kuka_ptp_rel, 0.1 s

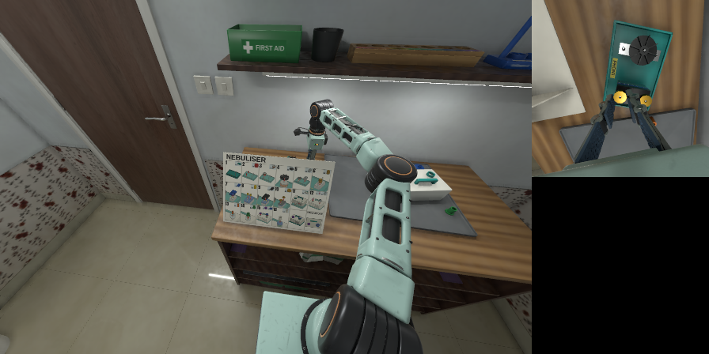R joints 27 86 92 58 -88 94 -61, 680 19 100, 0 -1 -100, 100 5 0, 26. Torso joints 392. Base. Camera -1 145 689, 69 9 -72, 13 -99 0

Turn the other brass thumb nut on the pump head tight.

PTP_REL {A1 0.26, A2 -0.38, A3 -0.59, A4 0.53, A5 0.48, A6 -0.67, A7 11.87}
GRIP(0.0)
